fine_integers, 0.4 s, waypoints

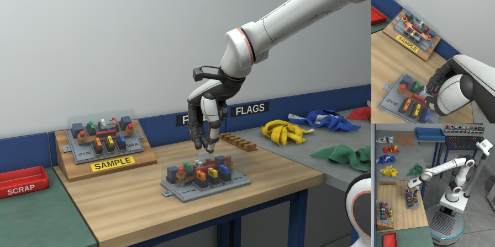R 380 -378 116, 1 -2 -100, 58 -81 2, 16, tips 21 44 176, 32 81 178, 9 81 177, -14 61 80, -31 59 73. Base. Camera 310 536 415, 13 -96 -26, -99 -12 -2
38011,-37765,11641,29727,9569,112,1579,2074,4423,17597,3214,8128,17824,856,8136,17724,-1410,6052,8030,-3103,5876,7309,0,0,0

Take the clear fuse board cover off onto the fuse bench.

37988,-37702,19056,29755,9575,101,5997,2171,2346,17688,3399,10677,17828,857,10678,17814,-1402,5643,9036,-3008,5574,8013,6,1,2
